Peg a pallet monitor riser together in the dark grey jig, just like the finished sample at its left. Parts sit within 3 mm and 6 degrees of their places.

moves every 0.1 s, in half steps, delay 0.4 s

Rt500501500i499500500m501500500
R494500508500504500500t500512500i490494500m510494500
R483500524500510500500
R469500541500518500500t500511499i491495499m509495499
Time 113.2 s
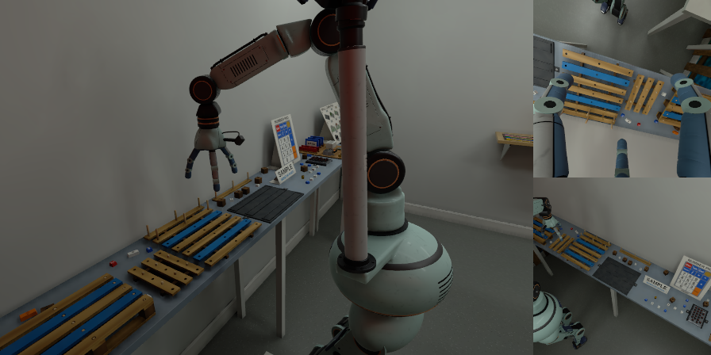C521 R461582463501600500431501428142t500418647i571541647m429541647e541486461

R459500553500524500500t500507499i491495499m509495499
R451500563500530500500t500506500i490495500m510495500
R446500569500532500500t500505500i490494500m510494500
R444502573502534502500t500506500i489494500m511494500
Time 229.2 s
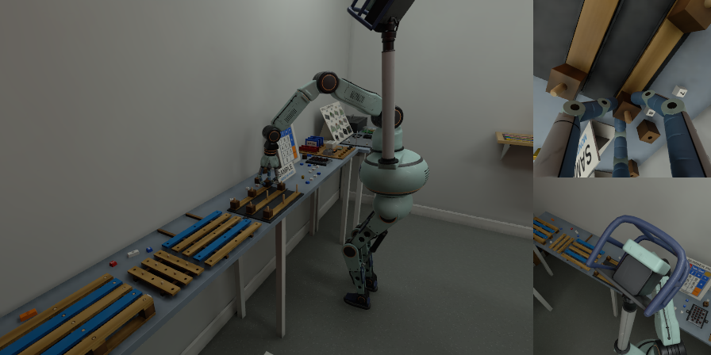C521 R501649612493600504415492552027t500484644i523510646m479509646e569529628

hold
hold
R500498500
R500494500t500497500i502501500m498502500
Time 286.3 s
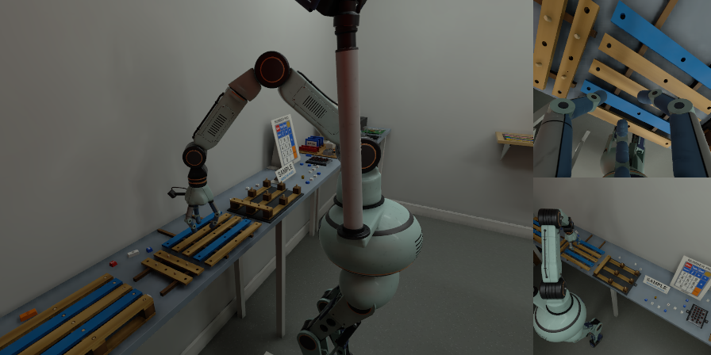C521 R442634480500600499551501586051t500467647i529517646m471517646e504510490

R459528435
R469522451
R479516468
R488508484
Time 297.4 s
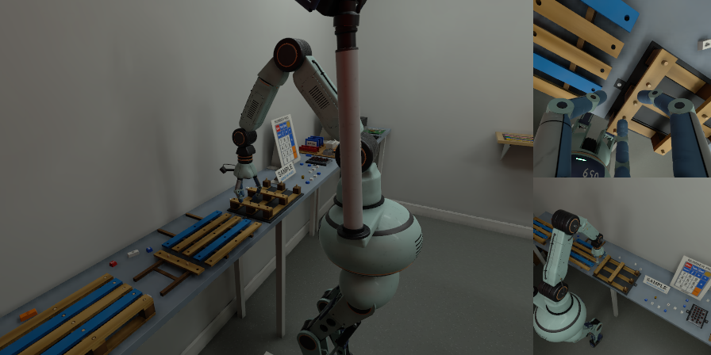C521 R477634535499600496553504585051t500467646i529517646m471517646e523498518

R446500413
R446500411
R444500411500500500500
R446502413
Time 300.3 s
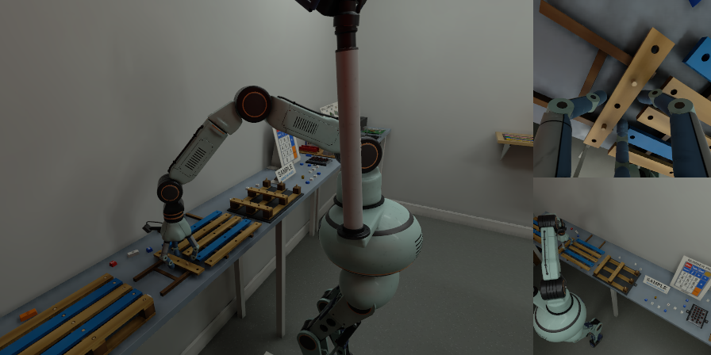C521 R429652459500600500551500586051t500467646i529517646m471517646e491531477

Rt500499500i501500500
Rt500503499i497497499m502498499
Rt500508498i492495497m506496497
Rt500511497i488493496m509494496
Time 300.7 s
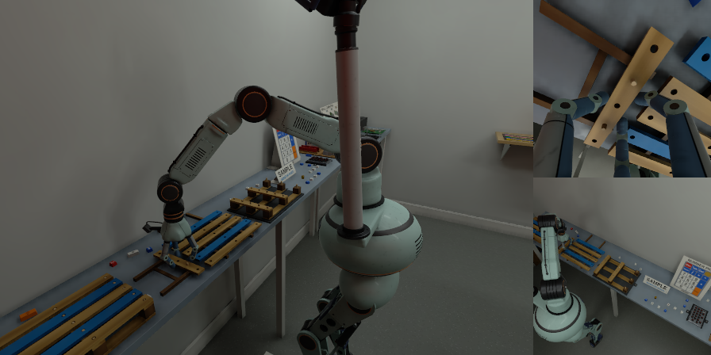C521 R429652459500600500551500586042t500470647i524514647m475515646e491531477

Ri491494496
Rt500511496m506493497
Ri499494498m503494498
Rt500510497i496494498m503495498
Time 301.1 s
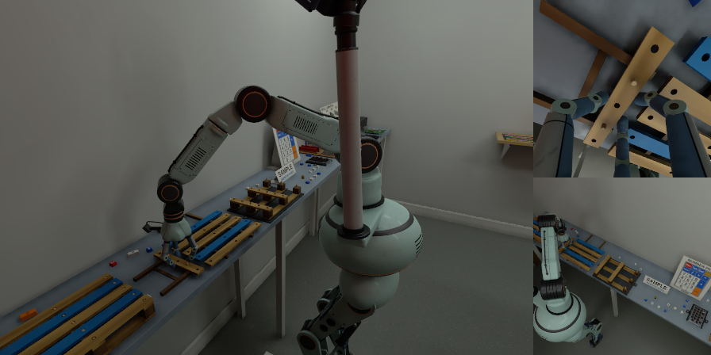C521 R429652459500600500551500586038t500470647i522513646m478513646e491531477

R500498502
R504482508
R512466516
R523452535
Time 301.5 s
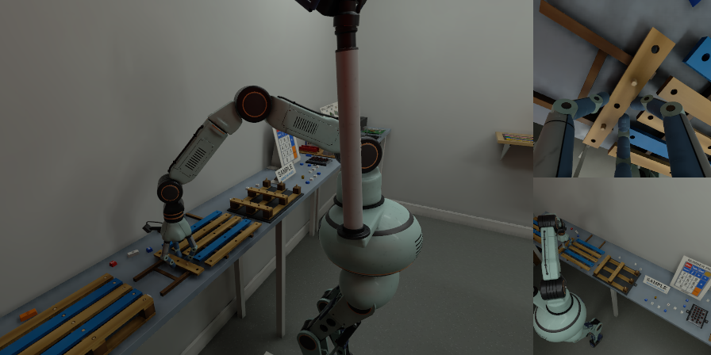C521 R429652459500600500551500586030t500471646i515513644m484512644e491531477

R533446553
R541446567500500500500
R546450575i499494499
R550460579500500500500
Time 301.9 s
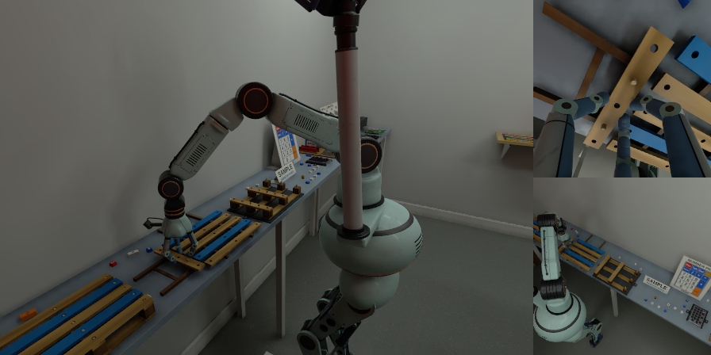C521 R430649461500600500551500586029t500471647i514512644m485512644e492527479

R552470583
R552482585i498494498m501494499
R552490587
R554496587
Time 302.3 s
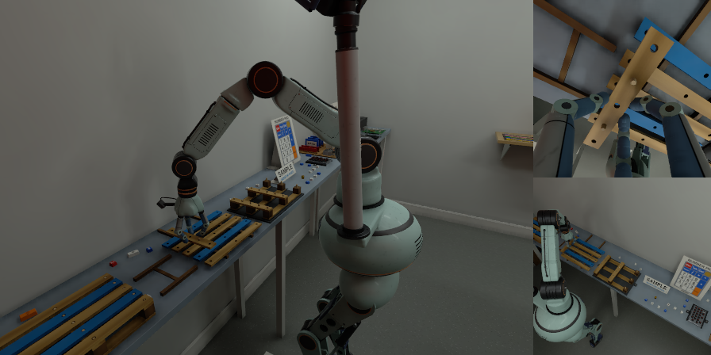C521 R439637475499600499551501586029t500471647i514512644m485512644e501513487

R554498587500500500500
R554500587
R556500589
R554500587
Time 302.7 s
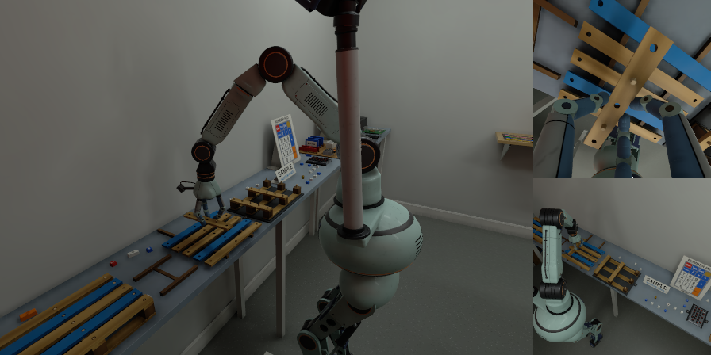C521 R450632493499600499551502586029t500471647i514512644m485512644e509505497

R554500587
R552500587
R554500587
R554500589
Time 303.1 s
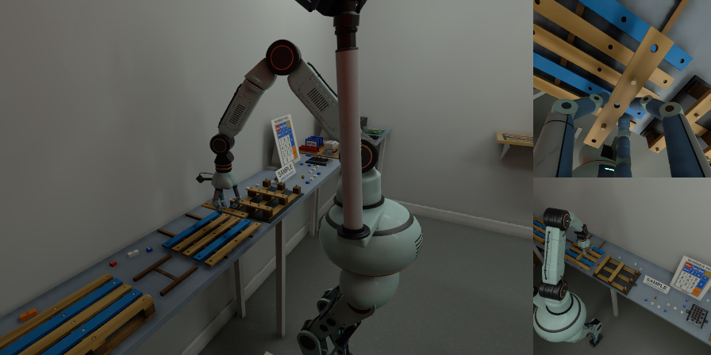C521 R462632513499600498551502586029t500471647i514512644m485512644e516500506

R556500589
R554500587500500500500
R554500587i499493498m501493498
R554500587
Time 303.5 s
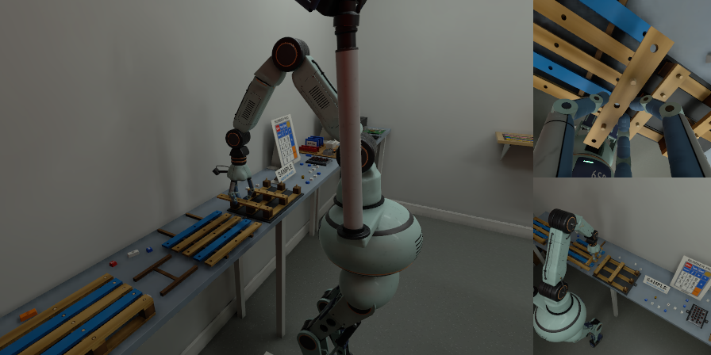C521 R474632532499600498551503586029t500471647i514512644m485512644e522498515

R554500587
R556502589
R554502585
R554502585
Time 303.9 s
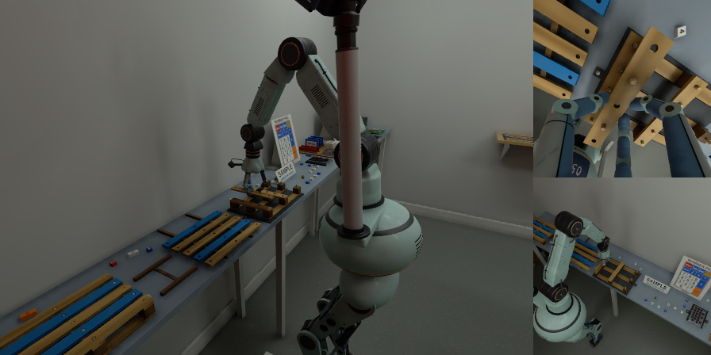C521 R486632552498600497551504586029t500471647i514512644m485512644e527498524

R554506587
R554508589t500511496i500494499m501494499
R554510585500502500500
R550510579
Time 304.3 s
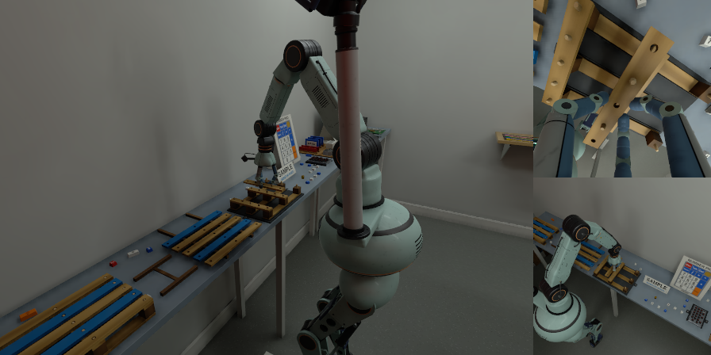C521 R498632571498600497551504586029t500471647i514512644m484512644e533499533

R543510567
R531508551
R521506532
R512502516
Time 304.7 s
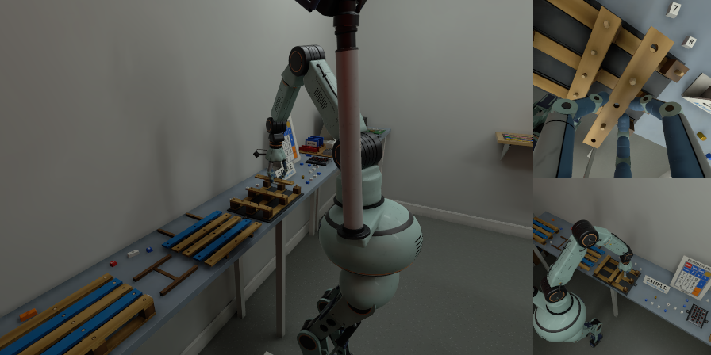C521 R511634591498600496552504586029t500471647i514512644m484512644e537504544

hold
hold
R498500500
R498502500
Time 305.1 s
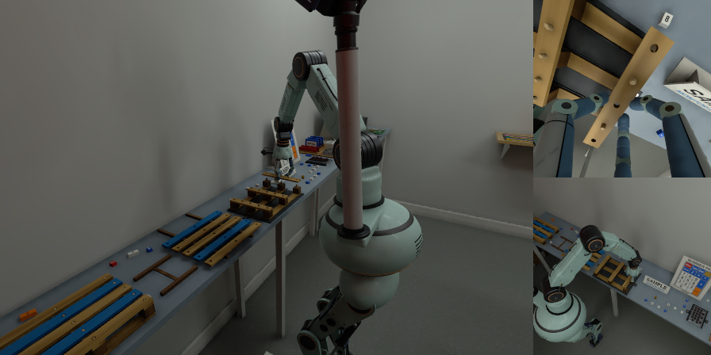C521 R518636602498600496552505585029t500471647i514512644m484512644e541508550

R500510500498500500500
R500520502496500500500
R500522502
R500518500i501493500
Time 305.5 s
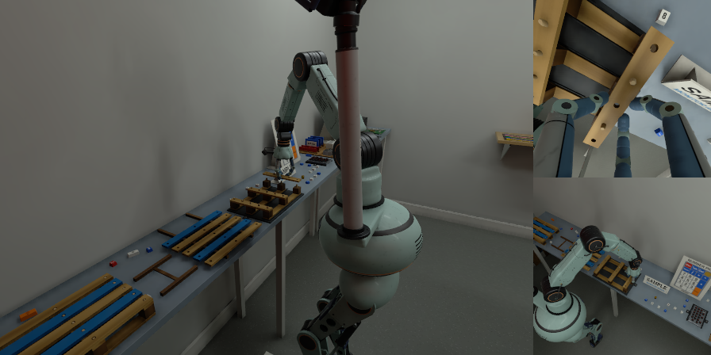C521 R518636603498600497552504585029t500471647i514512644m484512644e541508551

R500516498
R500516500
R500516500
R500518500
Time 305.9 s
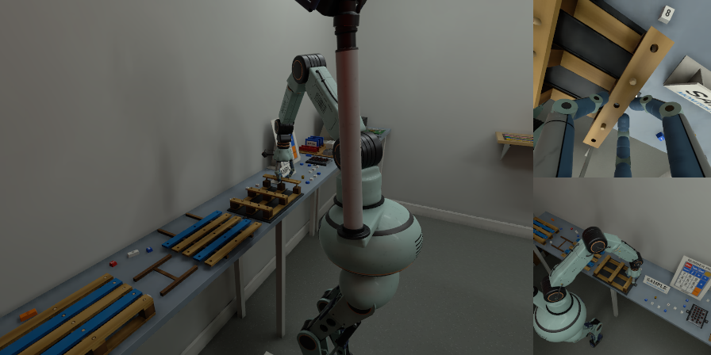C521 R518639603498600495552506585029t500471647i514512644m484512644e540511553

hold
hold
hold
Rt500509497i500496499m501496499
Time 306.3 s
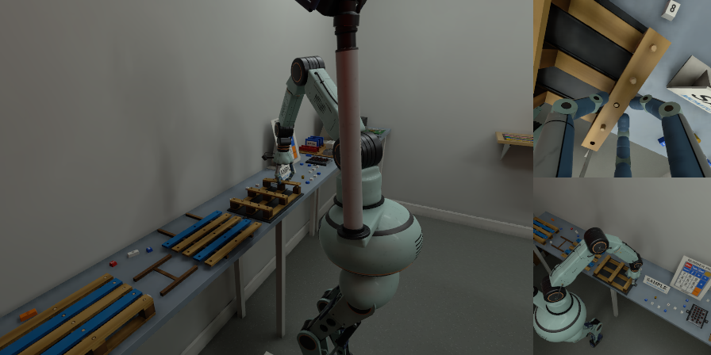C521 R518643603498600495552506585029t500470647i515512645m485512644e539513555

Rt500503499i500498500m500498500
Rt500499500i501500500m499501500
Rt500497500i503501500m497501500
Rt500495500i505502500m495502500
Ri512505501m490504501
Rt500498500i511504502m491503502
Rt500502500m493502502
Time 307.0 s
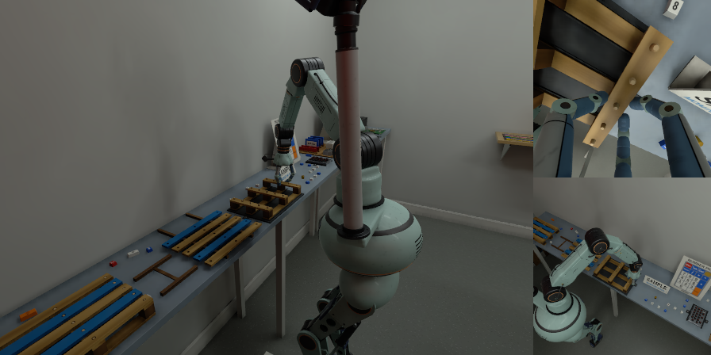C521 R518644603498600495552506585031t500469647i515512645m484512644e539513555

Rm496501501
hold
Ri501500500
R498498500
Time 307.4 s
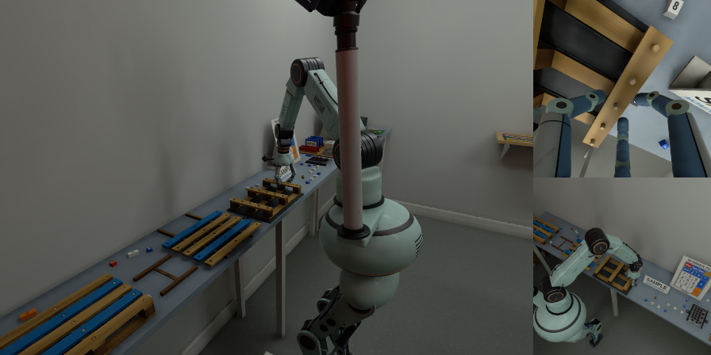C521 R518644603498600495552506585047t500465647i525516646m475516646e539513555

R498494500i502500500m498500500
R500480498
R498466492500498500500
R489458468500488500500
R475460441500478500500
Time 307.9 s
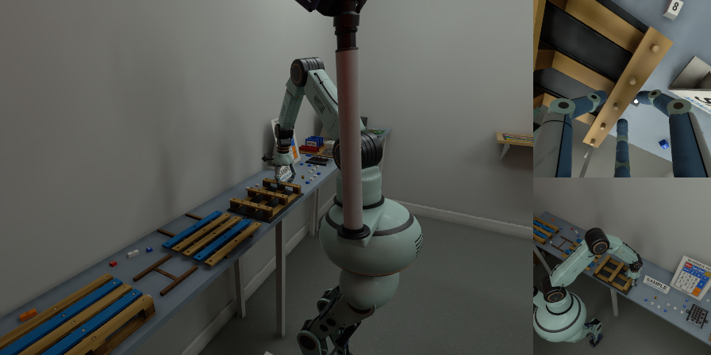C521 R518644603498600495552506585049t500467647i528517646m472516646e539513555

R468472423500472500500
R464486415500468502500
R464494413502466502500
R464498409502464500500
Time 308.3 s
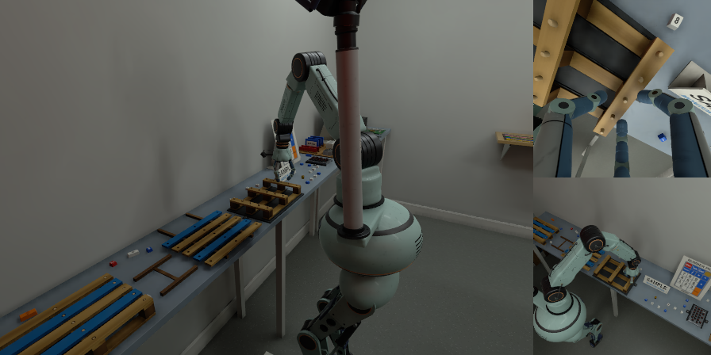C521 R516636598498600495546505589051t500467647i529517647m471516646e540508550

R462500409500464500500
R462500411500466502500
R464502411500468502500
R464500411500466500500
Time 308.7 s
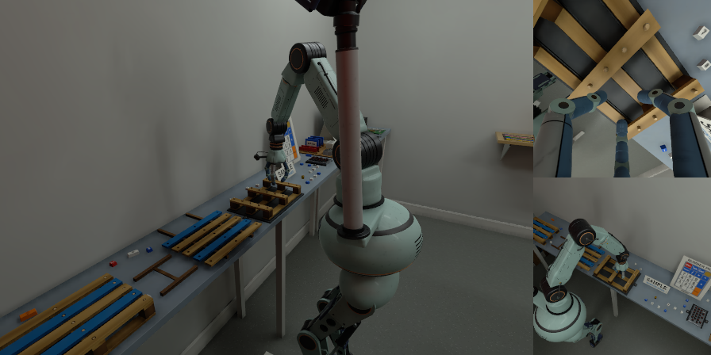C521 R508633579498600496523504597051t500467647i529517647m471516646e537501539

R464500411500466500500
R462500411500466502500
R464500411500466502500
R464500411500468500500
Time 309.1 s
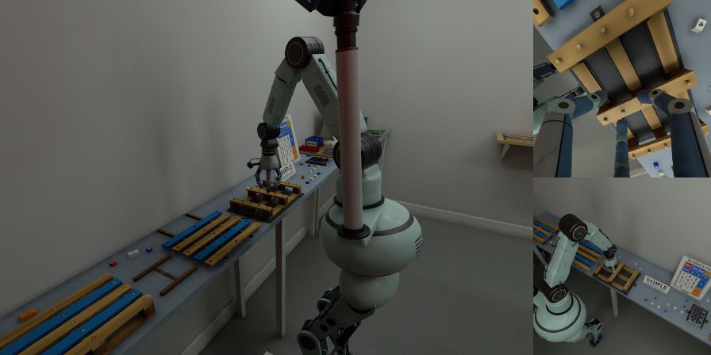C521 R500634559499600497496503600051t500467647i529517647m471516646e533497529

R462500409500466500500
R462500411500466502500
R464504411500466502500
R464508411500466500500
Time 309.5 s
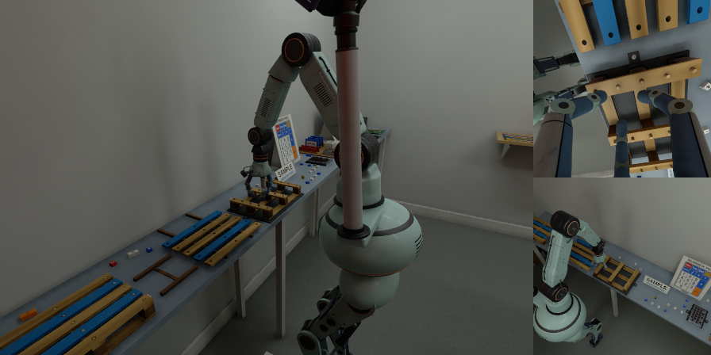C521 R492633540499600498470502596051t500467647i529517647m471516646e530495520

R464512413500466500500
R464516413500466500500
R464520413500466500500
R466524417498466500500
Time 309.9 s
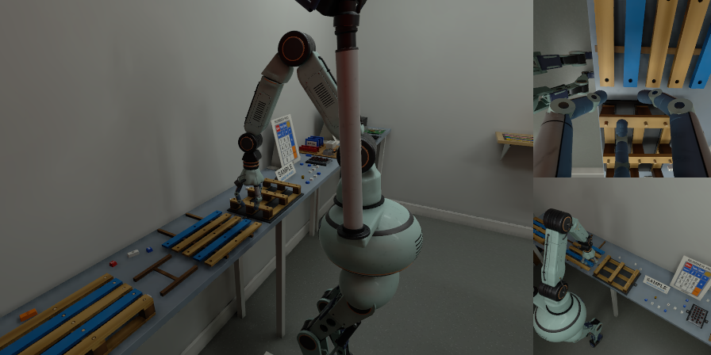C521 R484634520499600499447500585051t500467647i529517647m471516646e525494510

R470528423498470500500
R473526435500474500500
R479520452500480502500
R487514468498486502500
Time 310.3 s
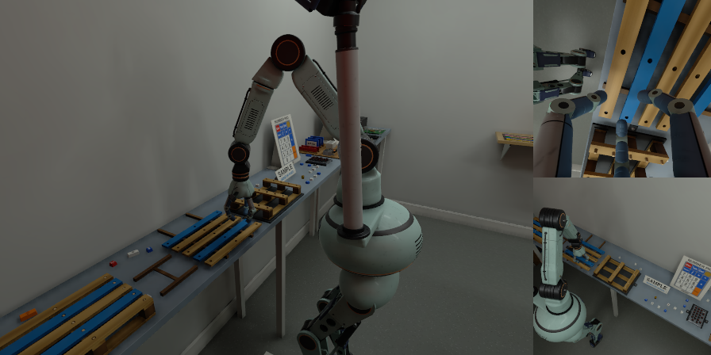C521 R476638501500600500426500567051t500467647i529517647m471516646e518497502

R494508484
R498502496500498500500
hold
hold
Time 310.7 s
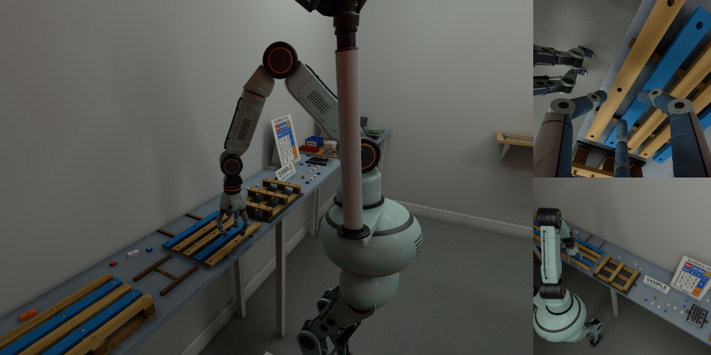C521 R471643488500600500415500553051t500467647i529517647m471516646e511502494

R500518500
R500536500
R500538500
R500532500
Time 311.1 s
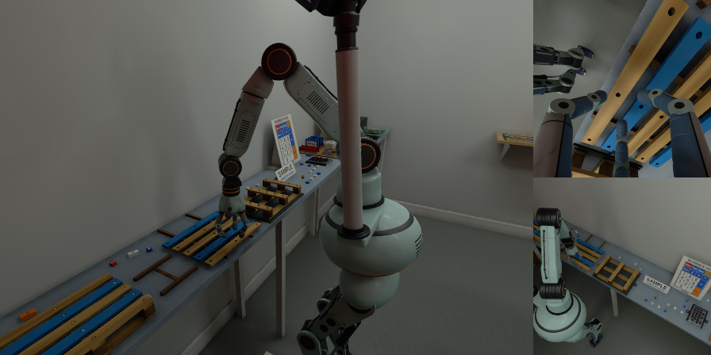C521 R471644487500600500414500551051t500467647i529517647m471516646e510503493

R500520500
hold
hold
Rt500506499i496498500m505498500
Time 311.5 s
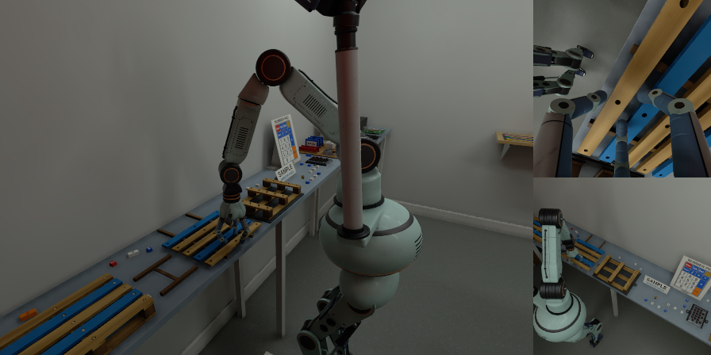C521 R471650487500600500414500551051t500467647i529517647m471516646e506507493

Rm508496500
Rt500506499i496498500m504498500
Rt500499500i496498500
Rt500499500i496497500m498500500
Ri496497500
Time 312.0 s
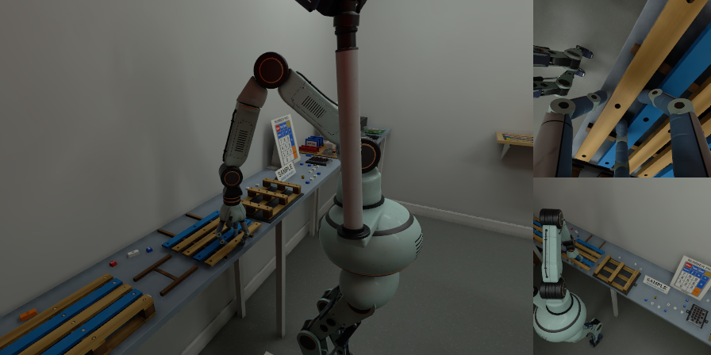C521 R471652487500600500414500551049t500468647i529516647m471516646e504509493

Rt500503499i498498499m503498499
Rt500507498i495496497m508496497
Rt500510497i491494496m512494496
Rt500510497i491494496m510493496
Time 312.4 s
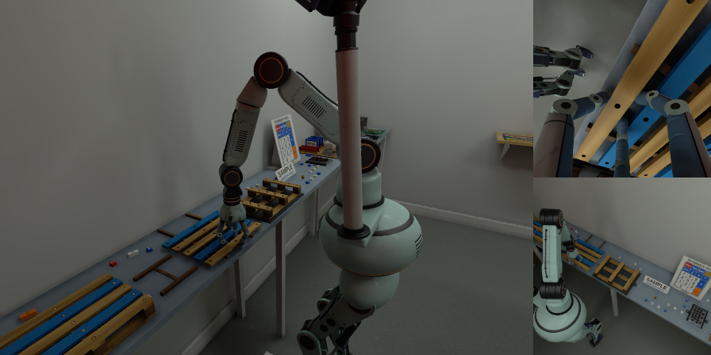C521 R471652487500600500414500551042t500470647i524515647m475515647e504509493

Rt500510497m505494498
Rt500511496i497494498m501494499
Rt500510497i499494499m500494500
Ri500493499m500493499
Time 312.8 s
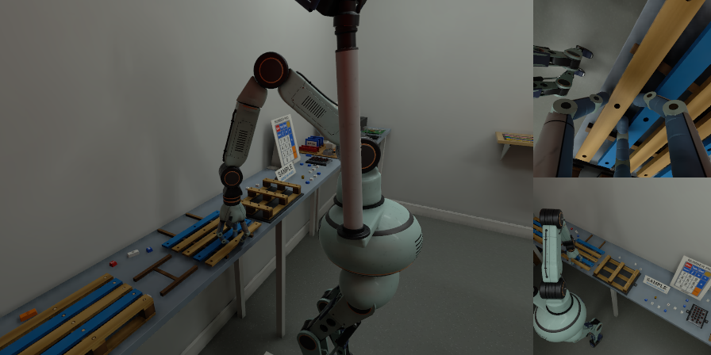C521 R471652487500600500414500551036t500471646i520513645m480514645e504509493

hold
R500496502
R500484508
R502468518i501493499m499493499
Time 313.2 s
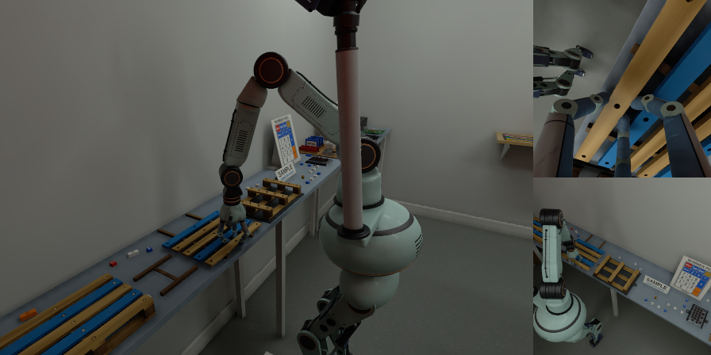C521 R471652487500600500414500551031t500471646i516513644m483513644e504509493

R505456540
R507448562
R508448576
R508452586500500498500t500512496i502493500m498493500
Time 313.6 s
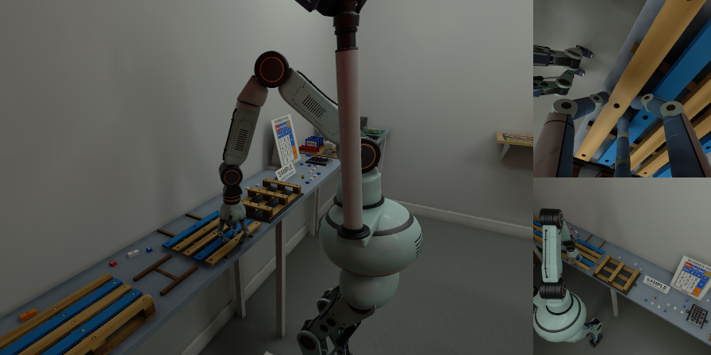C521 R471651487500600500414500551031t500471647i517512644m483512645e505508493

R508460592
R508470596
R510480600
R510490598
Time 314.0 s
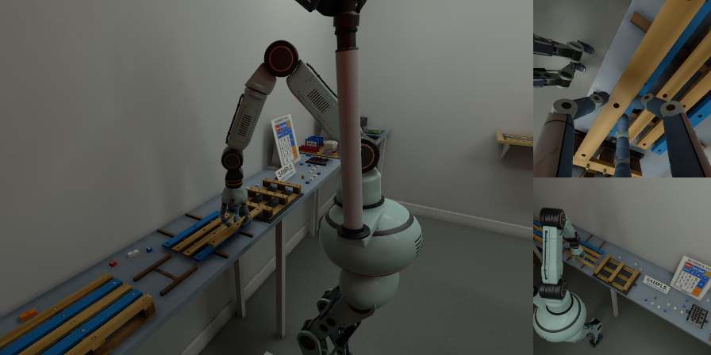C521 R472640499500600500414500551031t500471647i517512644m483512645e514501500

R510496600500500498500
R510500600
R510500602
R510502602t500511497i496496497m505496497
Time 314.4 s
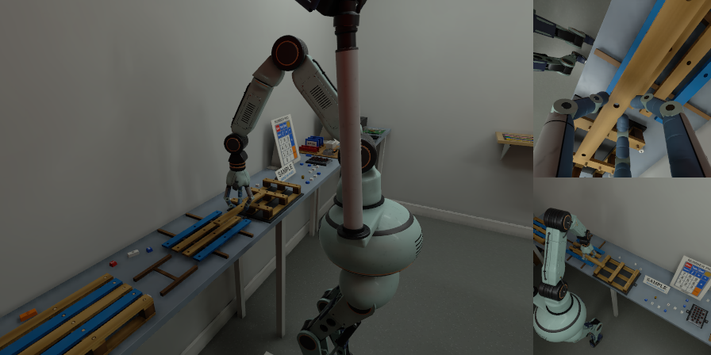C521 R474633520500600499414501551032t500471647i517512645m482512645e520497509

R510504600
R510506600502502498500
R510508600
R510510598i497494498m502493498
